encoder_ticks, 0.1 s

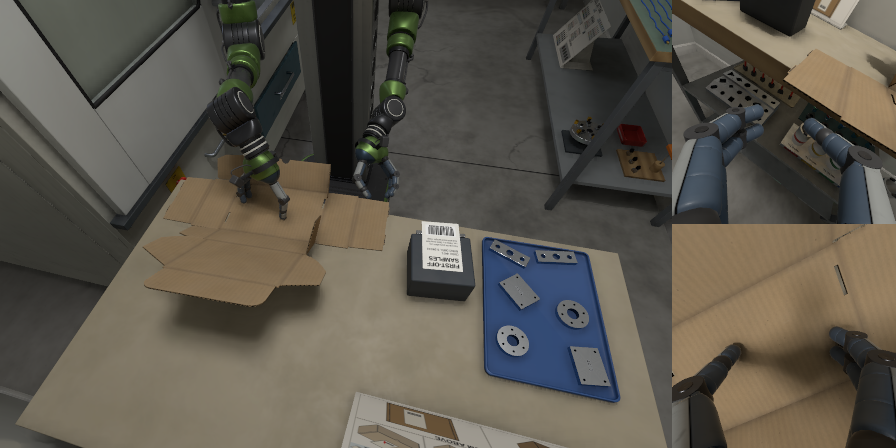R joints -20 8 92 25 -69 120, 557 -28 820, 20 -9 -97, -30 -95 2, 98, tips 0 -58 145, 12 57 147, -12 59 146. L joints 1 -32 99 117 -21 -6, 429 238 783, 82 34 -46, 47 -86 21, 44, tips 0 31 146, 12 -30 147, -12 -30 146. Torso joints 637. Base. Camera 1015 299 1472, -55 -17 -82, -24 97 -4
1826,2143,3098,2335,1266,3410,98,0,-58,145,12,57,147,-12,59,146,2064,1684,3171,3384,1809,1984,44,0,31,146,12,-30,147,-12,-30,146,637,0,0,2048

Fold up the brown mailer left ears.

1826,2142,3087,2334,1271,3407,98,0,-58,145,12,57,147,-12,56,147,2066,1717,3156,3338,1815,2034,44,0,31,146,12,-30,147,-12,-30,147,636,0,0,2048
